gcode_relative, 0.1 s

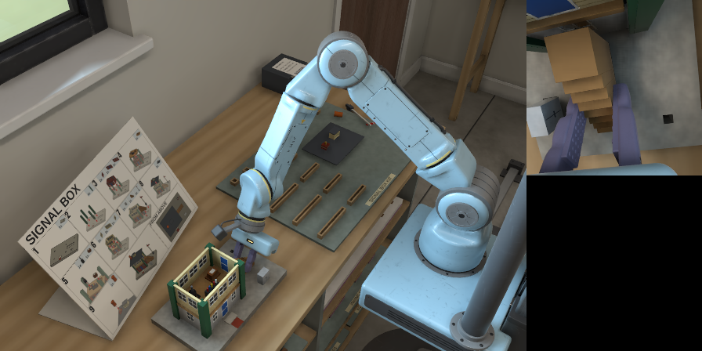R 447 320 44, -1 50 -86, 100 1 -1, 23. Base. Camera -74 943 1062, 43 -60 -68, -82 -58 0

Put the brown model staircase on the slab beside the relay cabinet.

G91 G1 X0.0 Y0.0 Z0.0 A0.0 B0.0 C0.0 S38.3
